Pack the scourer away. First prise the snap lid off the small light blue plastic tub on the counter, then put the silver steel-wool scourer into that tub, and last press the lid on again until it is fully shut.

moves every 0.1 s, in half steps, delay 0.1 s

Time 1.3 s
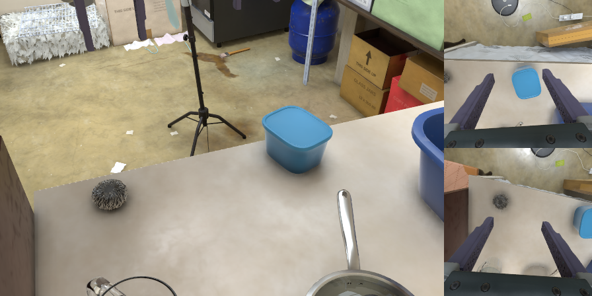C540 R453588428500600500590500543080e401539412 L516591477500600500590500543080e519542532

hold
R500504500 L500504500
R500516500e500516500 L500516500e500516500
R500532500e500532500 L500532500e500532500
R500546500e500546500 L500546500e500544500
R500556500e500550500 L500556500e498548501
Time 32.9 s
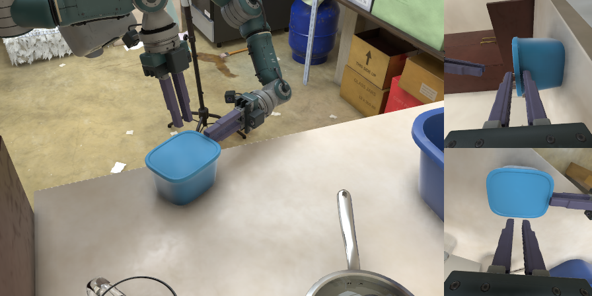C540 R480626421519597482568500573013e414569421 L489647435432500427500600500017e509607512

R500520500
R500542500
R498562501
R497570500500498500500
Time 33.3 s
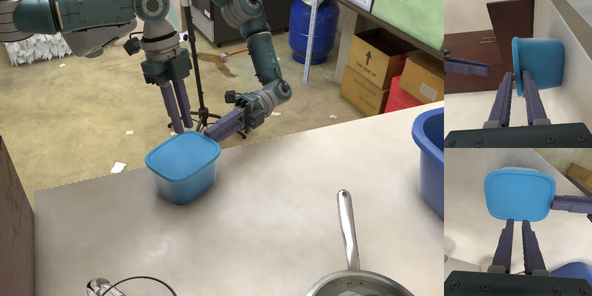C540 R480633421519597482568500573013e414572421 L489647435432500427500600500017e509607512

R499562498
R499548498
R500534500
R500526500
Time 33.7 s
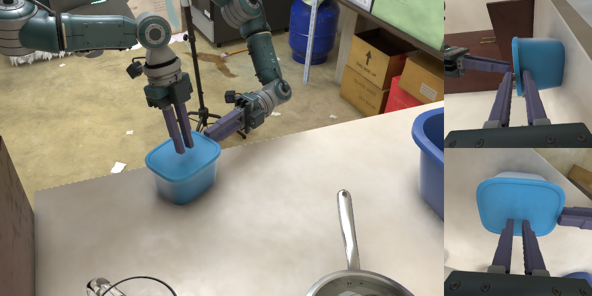C540 R479643421519597483568500574013e414578422 L489647435432500427500600500017e509607512

R500522500
R500518500
hold
hold
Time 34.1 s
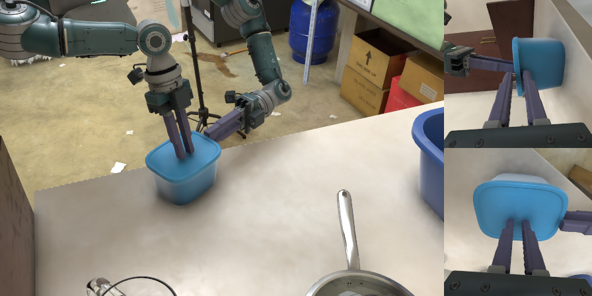C540 R479646420519597483568500574013e414579422 L489647435432500427500600500017e509607511

hold
R500510500
R500496500
R500480500
R500460500
R500444500
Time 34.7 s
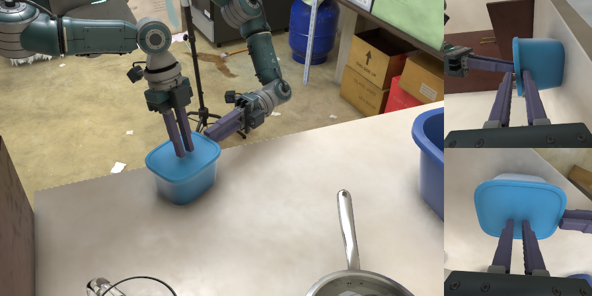C540 R479642421519597483568500574013e414577422 L489647435432500427500600500017e509607512

R500438500
R500436500
R500448500
R500462500
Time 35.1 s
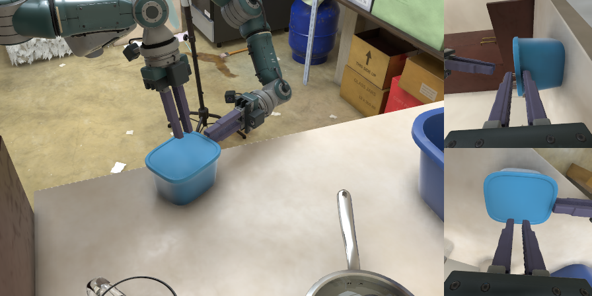C540 R479630421519597483568500574013e413570421 L489647435432500427500600500017e509607512

R500480500
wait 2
R500500500
hold
L499500498
L499500496
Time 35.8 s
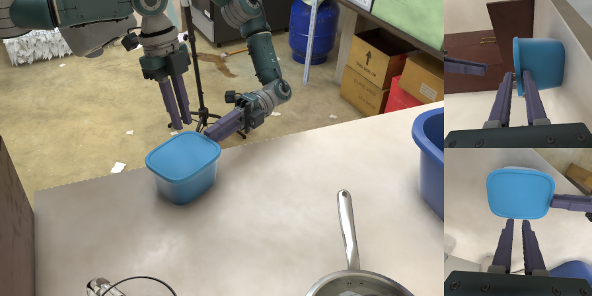C540 R479627421519597483568500574013e413569421 L489647435432500426500600500017e509607512

L499500496500500500483
hold
L499500498
hold
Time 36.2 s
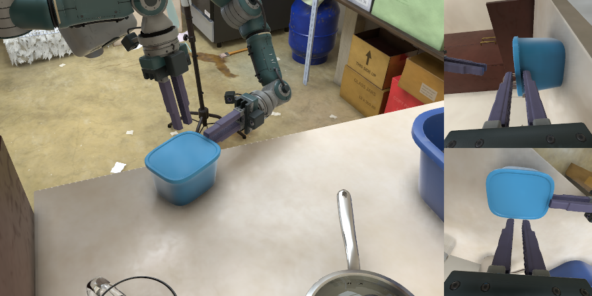C540 R479627421519597483568500574013e413569421 L489647434432500426500600500009e509607511

hold
hold
L500492500
L500480500
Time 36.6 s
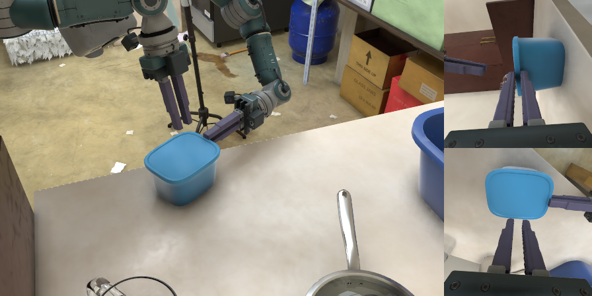C540 R479627421519597483568500574013e413569421 L489647434432500426500600500009e509607511

L501476502
hold
hold
hold
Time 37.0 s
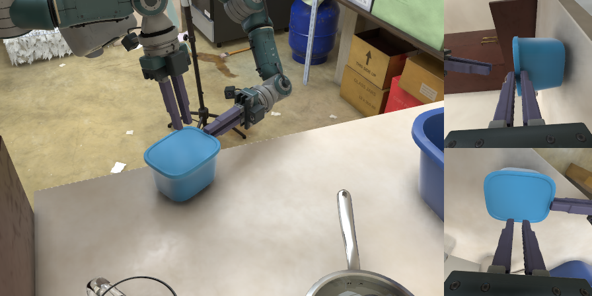C540 R479627421519597483568500574013e413569421 L489644434432500426500600500009e511605514

R484488500500500500537 L508492504498490501500
R468476498 L518486509500480500500
R451464496 L527488514500470500500
R443458497 L534496517498466501500
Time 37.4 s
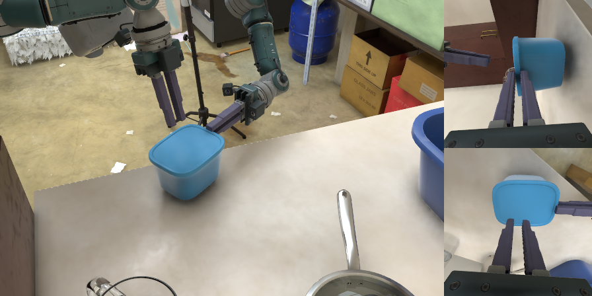C540 R474623420520597483568500574014e408567417 L492642436441501419500600500009e512602520

R449462497 L538500518498462501500
R462474497e472492484 L538500518498462501500
R482486499e487502493 L538498521500462500500
Re496502498 L539500520500462500500
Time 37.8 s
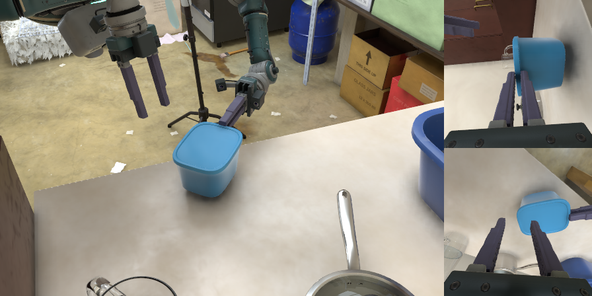C540 R466617420520597483568500574050e402565413 L499642439465500406500600500009e510599530

L538500521500462500500
R499502498498500501500 L538500521498462501500
L539498523498462501500
R500500500 L539500523498462501500
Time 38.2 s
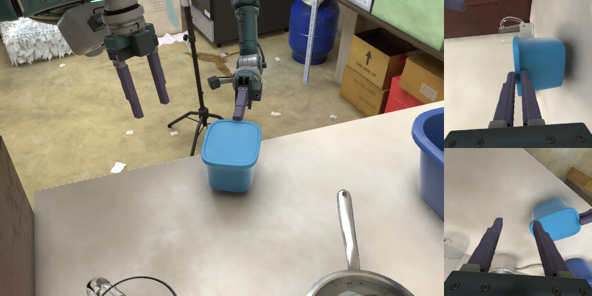C540 R466617420519597482568500574050e402564413 L507642444490500400500600500009e506598537

L539500523500462500500
L539500523500460500500
L538498526500460500500e453520538
L538498526497462500500
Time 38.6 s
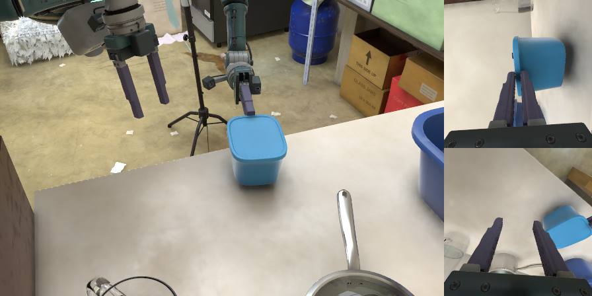C540 R466617420519597482568500574050e402564413 L515642448518501402500600501009e499600544

L538500528499462498500
L538500526500462500500
L538498528500462500500
L537500527498462501500
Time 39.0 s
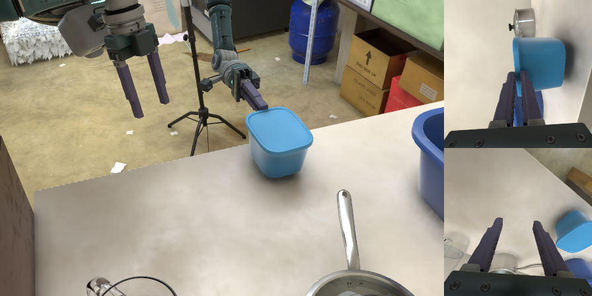C540 R466617420519597482568500574050e402565413 L523642454542500409500600500009e488605549

L531508526500466500500
L526514520499472498500
L516522513499484498500
L507524505
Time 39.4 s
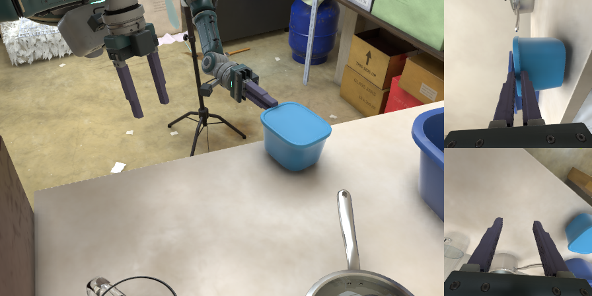C540 R466617420519597482568500574050e402565413 L528645458559500419500600500009e479610548

L500518500500498500500
hold
L500502500
hold
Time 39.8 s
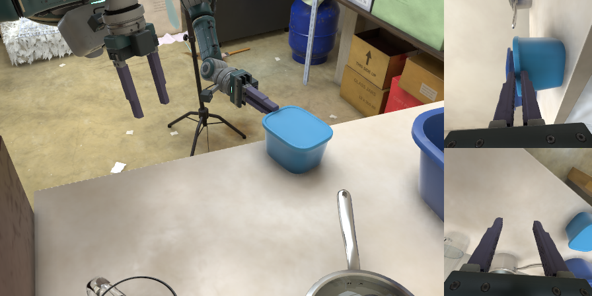C540 R466617420519597482568500574050e402565413 L528647458560500420500600500009e479611547

hold
L500502500501500502515
hold
hold
L500500500500500500500
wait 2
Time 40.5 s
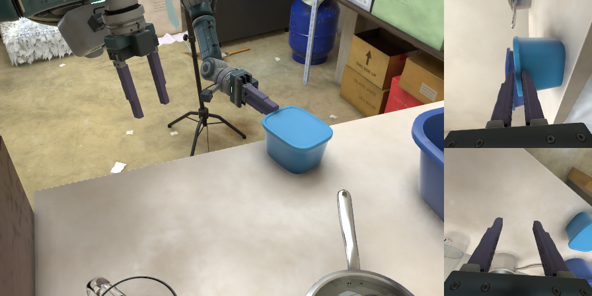C540 R466617420519597482568500574050e402565413 L528647458560500420500600500022e479611547

hold
hold
L495498509500500500526
L482498525
L468488543
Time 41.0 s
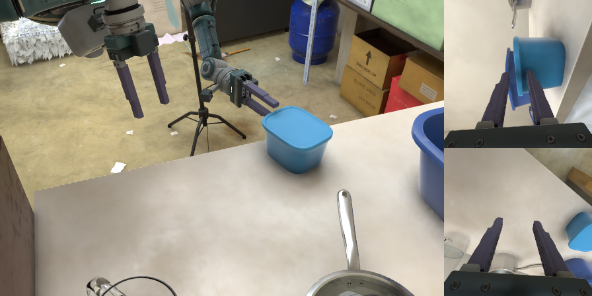C540 R466617420519597482568500574050e402565413 L527647459560500420500600500037e479610549

L458472557
L459464558
L468466546
L478476528
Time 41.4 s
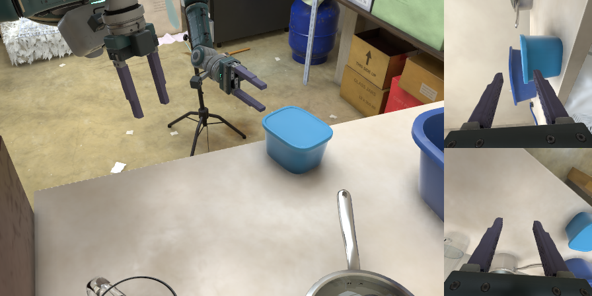C540 R466617420519597482568500574050e402565413 L519642470560501420499600501050e475601558

L489488512
hold
hold
hold
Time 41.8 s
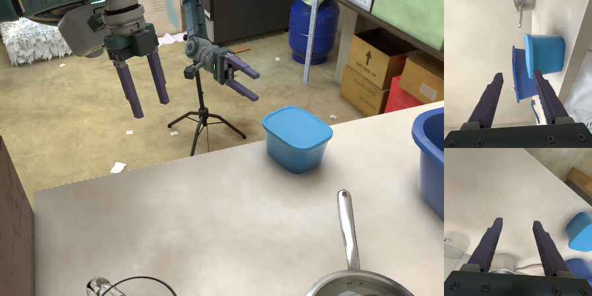C540 R466617420519597482568500574050e402565413 L517639472560500420500600500050e474599559

hold
hold
hold
hold
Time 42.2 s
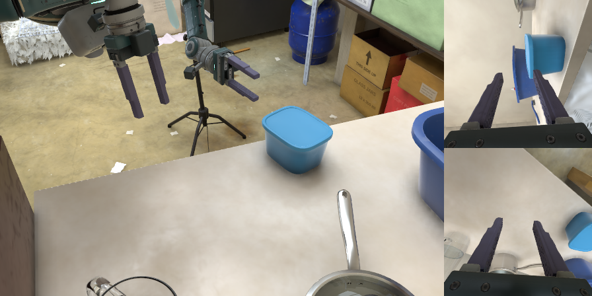C540 R466617420519597482568500574050e402565413 L517639472560500420500600500050e474600559

hold
hold
hold
hold
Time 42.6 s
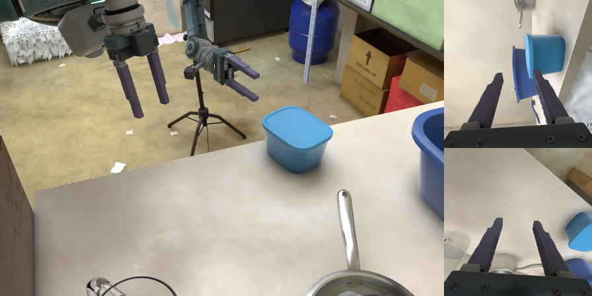C540 R466617420519597482568500574050e402565413 L517639472560500420500600500050e474600559

done
